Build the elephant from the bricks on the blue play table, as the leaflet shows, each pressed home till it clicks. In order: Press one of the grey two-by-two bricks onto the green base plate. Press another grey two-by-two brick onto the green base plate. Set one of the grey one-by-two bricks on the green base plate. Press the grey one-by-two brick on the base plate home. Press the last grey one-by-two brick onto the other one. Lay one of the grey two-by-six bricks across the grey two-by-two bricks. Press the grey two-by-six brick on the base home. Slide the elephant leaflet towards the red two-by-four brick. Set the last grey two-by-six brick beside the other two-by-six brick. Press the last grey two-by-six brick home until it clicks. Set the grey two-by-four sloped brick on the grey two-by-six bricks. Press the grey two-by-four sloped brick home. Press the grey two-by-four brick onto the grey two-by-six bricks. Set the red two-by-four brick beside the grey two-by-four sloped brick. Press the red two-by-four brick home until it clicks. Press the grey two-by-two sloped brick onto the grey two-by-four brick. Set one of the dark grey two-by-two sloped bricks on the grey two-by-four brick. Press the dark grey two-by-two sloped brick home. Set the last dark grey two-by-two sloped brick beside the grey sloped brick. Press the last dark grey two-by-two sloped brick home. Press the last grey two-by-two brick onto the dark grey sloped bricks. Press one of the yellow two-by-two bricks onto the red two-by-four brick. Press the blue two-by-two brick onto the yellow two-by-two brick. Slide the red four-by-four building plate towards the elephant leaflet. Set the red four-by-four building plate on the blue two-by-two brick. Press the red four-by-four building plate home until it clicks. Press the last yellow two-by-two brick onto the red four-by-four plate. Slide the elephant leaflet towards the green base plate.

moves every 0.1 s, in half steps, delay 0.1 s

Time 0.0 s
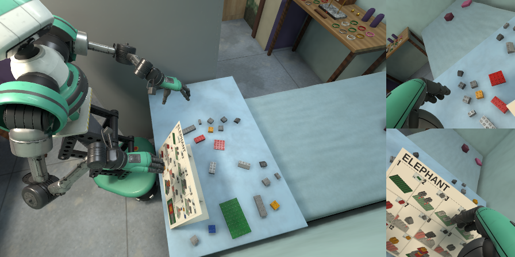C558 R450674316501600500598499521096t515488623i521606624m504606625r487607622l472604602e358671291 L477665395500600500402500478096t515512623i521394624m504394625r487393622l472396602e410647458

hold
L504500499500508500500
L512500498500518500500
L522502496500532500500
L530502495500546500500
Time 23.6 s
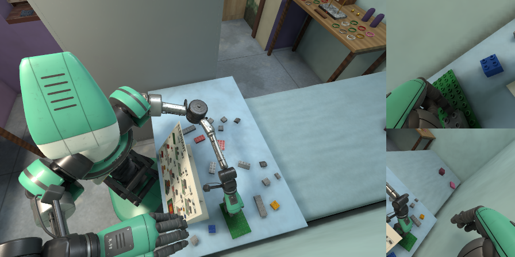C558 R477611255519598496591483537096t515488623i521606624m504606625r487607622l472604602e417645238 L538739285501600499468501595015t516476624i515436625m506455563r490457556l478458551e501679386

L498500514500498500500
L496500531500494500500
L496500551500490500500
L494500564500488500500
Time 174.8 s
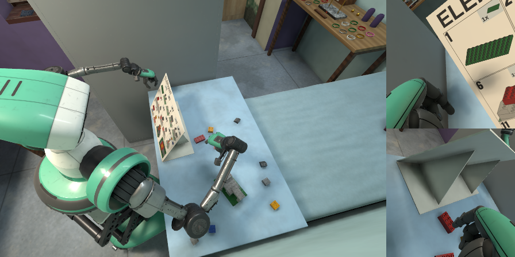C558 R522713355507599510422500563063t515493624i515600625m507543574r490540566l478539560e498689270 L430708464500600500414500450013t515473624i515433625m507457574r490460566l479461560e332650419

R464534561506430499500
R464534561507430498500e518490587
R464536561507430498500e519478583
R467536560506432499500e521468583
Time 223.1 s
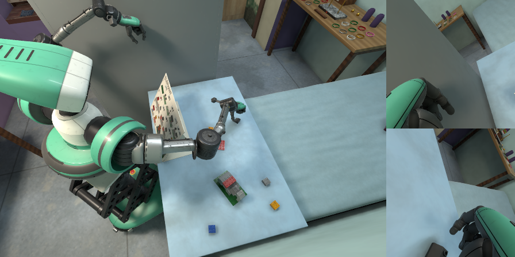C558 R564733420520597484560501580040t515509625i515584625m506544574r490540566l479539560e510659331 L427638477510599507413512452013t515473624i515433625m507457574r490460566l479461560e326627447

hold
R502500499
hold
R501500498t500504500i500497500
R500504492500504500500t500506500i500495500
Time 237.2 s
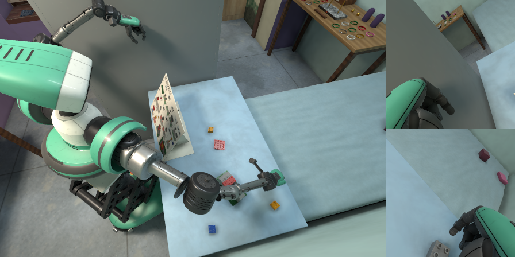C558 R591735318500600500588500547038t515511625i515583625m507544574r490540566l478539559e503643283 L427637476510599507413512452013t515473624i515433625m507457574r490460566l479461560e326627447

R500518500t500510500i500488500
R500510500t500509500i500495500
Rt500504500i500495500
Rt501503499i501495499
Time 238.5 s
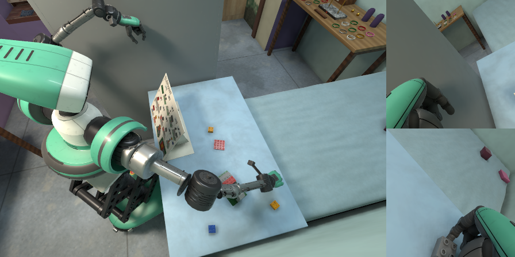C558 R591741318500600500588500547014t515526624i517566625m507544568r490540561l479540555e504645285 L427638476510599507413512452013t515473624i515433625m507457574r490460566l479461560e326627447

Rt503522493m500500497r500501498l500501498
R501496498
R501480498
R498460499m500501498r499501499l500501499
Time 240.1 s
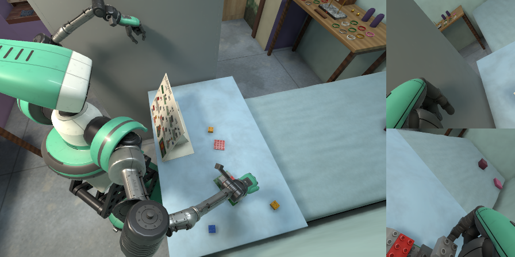C558 R552712306502600500586498551015t516526624i515567625m507545563r490543556l478542551e471617257 L427638476510599507413512452013t515473624i515433625m507457574r490460566l479461560e326627447

R485514496
hold
hold
hold
R499506502500496500500
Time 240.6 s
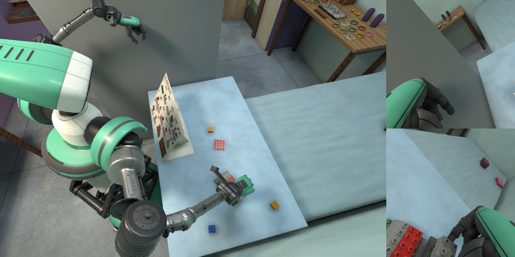C558 R547714304502600501586498551015t516526624i515567625m507545563r490543556l478542551e469615257 L427638476510599507413512452013t515473624i515433625m507457574r490460566l479461560e326627447

R501514502500492500500
R502518501500490500500
R500518500498490499500
R498514499
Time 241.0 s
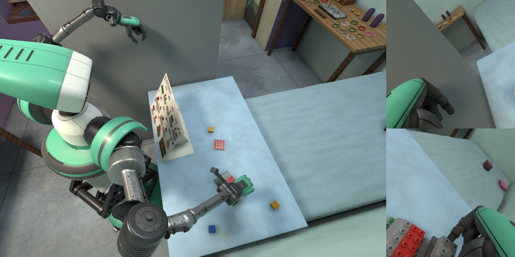C558 R547717305502600501583498555015t516526624i515567625m507545563r490543556l478542551e469618256 L427638476510599507413512452013t515473624i515433625m507457574r490460566l479461560e326627447

R500508500
R500504500
R500504500
R500506500
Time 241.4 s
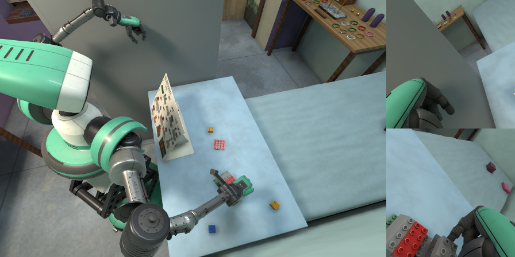C558 R547719305502600500582499557015t516526624i515567625m507545563r490543556l478542551e470620256 L427638476510599507413512452013t515473624i515433625m507457574r490460566l479461560e326627447

hold
R500504500
hold
Rt501521494
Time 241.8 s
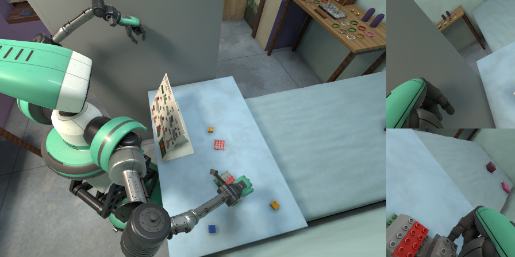C558 R547719305502600500582498557015t516526624i515566625m507545563r490543556l478542551e471620256 L427638476510599507413512452013t515473624i515433625m507457574r490460566l479461560e326627447

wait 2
R500510500
R500516500
R498518499
R501518498
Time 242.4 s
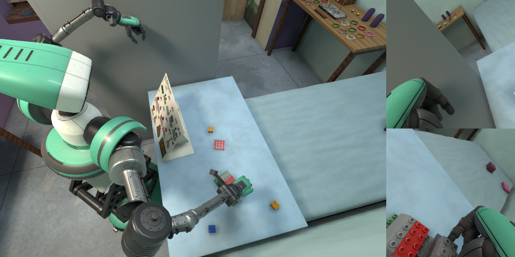C558 R547720305502600500582498557015t515526624i515566625m507545563r490543556l478542551e471620257 L427638476510599507413512452013t515473624i515433625m507457574r490460566l479461560e326627447

hold
R499516498
hold
hold
R500510500t501511498i502489497
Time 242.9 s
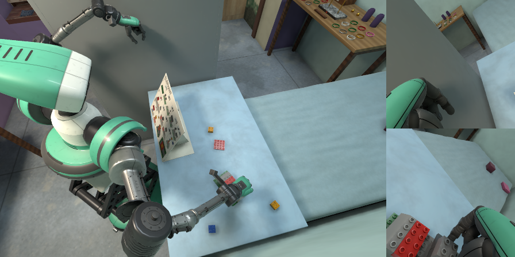C558 R547720305503600500582498557015t515526624i515566625m507545563r490543556l478542551e472620257 L427638476510599507413512452013t515473624i515433625m507457574r490460566l479461560e326627447

R500504500500500500500t500499500i500499500
R500504500i500501500
R500502500t500499500i500501500
Rt500499500i500502500
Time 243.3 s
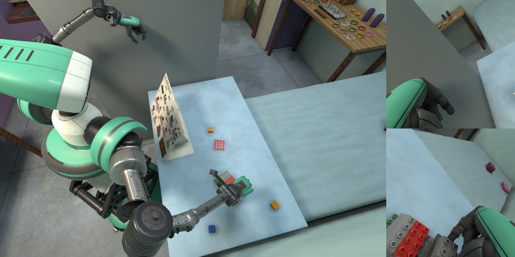C558 R547720305503600500582498557018t515524624i515567625m507545563r490543556l478542551e472619257 L427638476510599507413512452013t515473624i515433625m507457574r490460566l479461560e326627447

R500494500t500498500i500502500
R500478500t500491500i500510500m500499504r500500503l500498502
R504458499500504500500t500487500i500514500m500499506r500499504l501497503
R523448491500518500500i500513500r500498507l501498506
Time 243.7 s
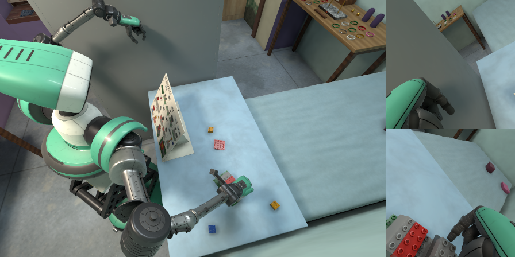C558 R547719305503600500582498557022t515521624i515571625m507545563r490543556l478541551e471619257 L427637476510599507413512452013t515473624i515433625m507457574r490460566l479461560e326627447

R545448487500536500500m499500506l500500504e511460521
R565456482499552502500m499500506r500500504l500500503
R578466477499564502500r500500502l500500502
R588482473500570500500m500500503r500500502l501499502
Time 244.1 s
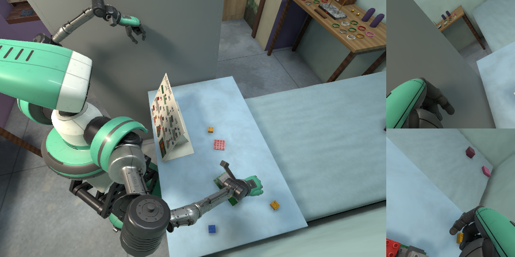C558 R557708302501600499595499532039t515510624i515584625m506544572r490541563l478539557e472613260 L427638476510599507413512452013t515473624i515433625m507457574r490460566l479461560e326627447

R590498472501570498500l500500502
R585518475501570498500r500500502
R581534476500570500500l500500501
R574550478500570500500
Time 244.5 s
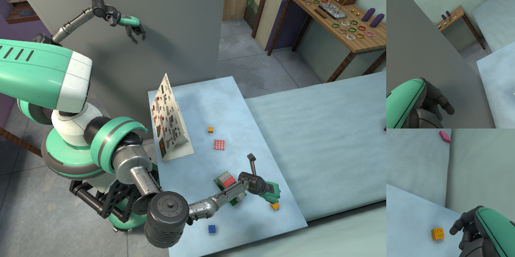C558 R573708296501600499599499490040t515509624i515584625m506544574r490541565l478539559e482620263 L427637476510599507413512452013t515473624i515433625m507457574r490460566l479461560e326627447

R568560478500568500500
R563566481500568500500
R558568482500566500500
R549562486500560500500
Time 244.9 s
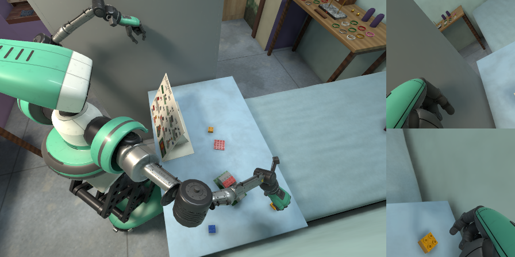C558 R589721291500600500580500440040t515509624i515584625m506544574r490541566l479539560e497632274 L427637476510599507413512452013t515473624i515433625m507457574r490460566l479461560e326627447

R540554488498550499500
R527544492498534499500
R514536495498520499500
R505520497
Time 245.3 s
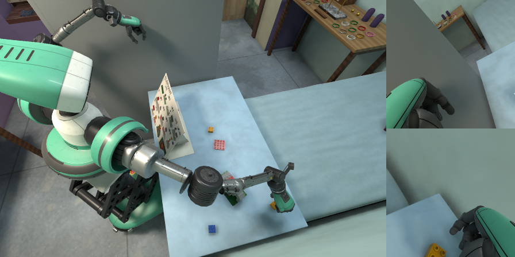C558 R596731289500600500558500418039t515510624i515584625m506544574r490541566l479539560e506646288 L427638476510599507413512452013t515473624i515433625m507457574r490460566l479461560e326627447

hold
R501500498501500498500
hold
hold
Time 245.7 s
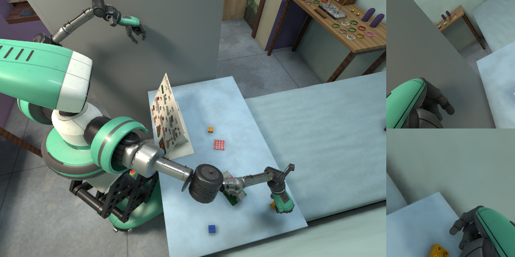C558 R597733289500600500556500417040t515510624i515584625m506544574r490541566l479539560e507648291 L427637476510599507413512452013t515473624i515433625m507457574r490460566l479461560e326627447

R496516501t500503500i500497500
R492532500t500508500i500491500
R492536500t500512500i500488500
R496528499t500511500i500488500
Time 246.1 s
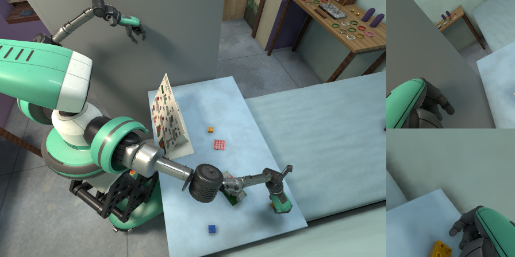C558 R596737289500600500556500417032t515514624i515579625m506544574r490541566l479539560e507649292 L427638476510599507413512452013t515473624i515433625m507457574r490460566l479461560e326627447

R498518499t500510500i500488500
R500510500t500509500i500495500
Rt500508500i500495500
Rt500501499i500495499
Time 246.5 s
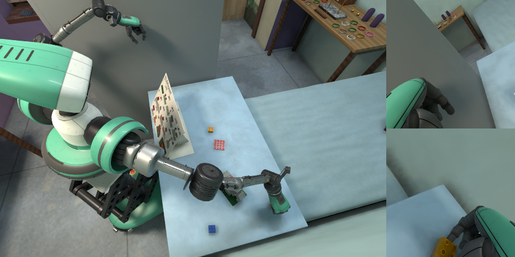C558 R595740289500600500556500417017t515525625i515568626m506544574r490541566l479539560e507651293 L427638476510599507413512452013t515473624i515433625m507457574r490460566l479461560e326627447

R500502500t501509497i502485496m500500498r500500498l500501498
Rt502517495i504477493m500500497r500500497l501500497
Rt502521494i503478492m500500497l501501497
Rt502522493i503478492m500500497r500500497l501501497
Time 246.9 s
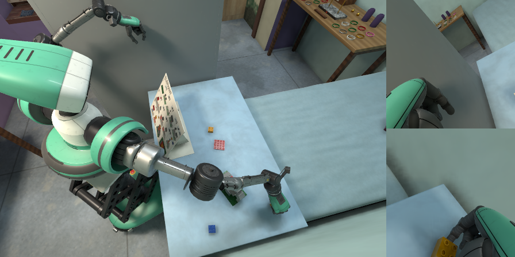C558 R595741289500600500556500417015t515524624i516566625m506544572r490541564l479539558e507652293 L427638476510599507413512452013t515473624i515433625m507457574r490460566l479461560e326627447

Rt502523493m500500497r500500497
Ri504479493m500500497l500500498
Rm500500497r500500497l500500498
hold
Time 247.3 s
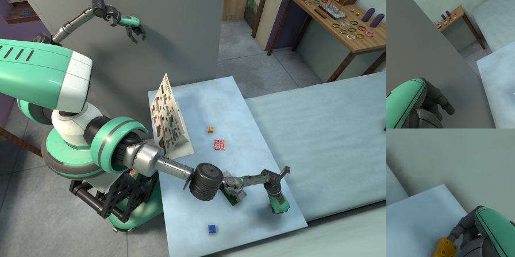C558 R595741289500600500556500417015t515525624i516565625m506544568r490541561l479540555e507652293 L427638476510599507413512452013t515473624i515433625m507457574r490460566l479461560e326627447

Rm500500497r500500497l500501498
hold
R500496500i502478492m500500497r499501498l500501498 L500496500
R500470500 L500480500500496500500
R501438498 L500458500500490500500
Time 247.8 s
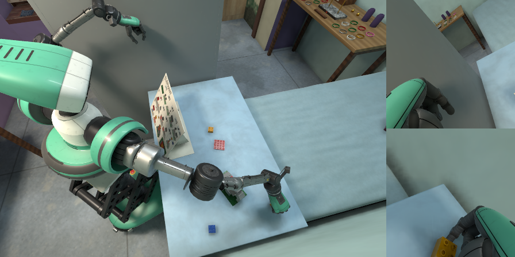C558 R595740289500600500556500417015t515525624i516565625m506544565r490541558l479541553e507652293 L427638476510599507413512452013t515473624i515433625m507457574r490460566l479461560e326627447

R501408498t503522494m500501499r500501499 L500432500500484500500
R499394502502498501500 L500414500500480500500
R494392517501486502500 L501400498500476500500
R485404535499474502500 L501396498502474501500
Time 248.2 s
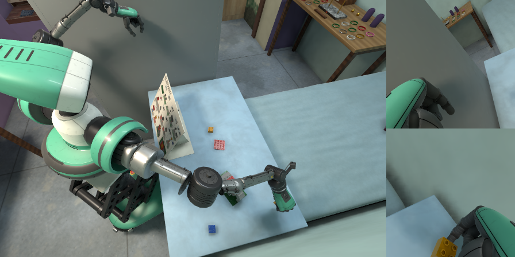C558 R595724289501600500556500417015t516525624i515565625m506545563r490542557l478541551e505643286 L427625476509599508418512443013t515473624i515433625m507457574r490460566l479461560e330621447

R470432569500460500500e469464453 L500404500502476501500
R457462594500450500500e475478462 L500418500500480500500
R449484611500444500500 L500438500500486500500
R446492614500444500500 L500456500502490501500
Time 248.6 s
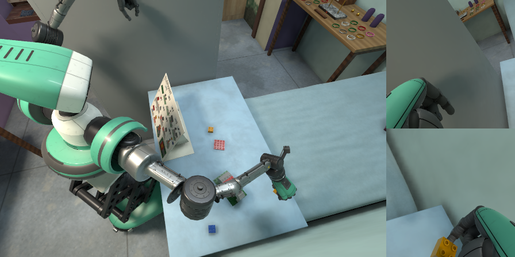C558 R590709301501600500575499434016t516525624i515565625m506545563r490542556l478541551e499636277 L427606476508599509429512431013t515473624i515433625m507457574r490460566l479461560e339611444

R446496614501444502500 L499478502
R446496614501444502500 L499492502500498500500
R448496613502444501500
R448496613502446501500
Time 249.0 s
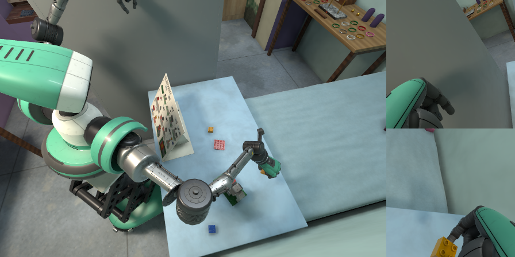C558 R580708321500600499593499464016t516525624i515565625m506545563r490542556l478541551e497634275 L427600476507599510432512428013t515473624i515433625m507457574r490460566l479461560e342608443

R448496613502446501500
R448494613502444501500t501522493r500501499
R446494612502444501500
R446496612502444501500
